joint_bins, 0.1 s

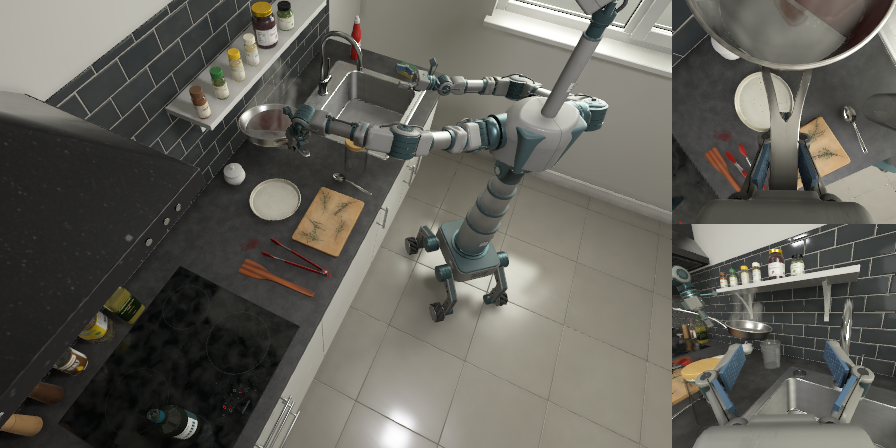R joints 70 -9 -82 74 -101 -12 -13, 457 376 287, 19 95 26, 98 -20 1, 96. L joints 39 121 -58 59 126 -69 138, 175 869 267, 30 20 -93, 26 -96 -13, 5. Torso joints 412. Base. Camera -852 960 1397, 51 -13 -85, -23 -97 1

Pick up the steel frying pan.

127 128 129 128 128 129 127 255 119 129 135 130 123 127 133 1 128 128 128 128
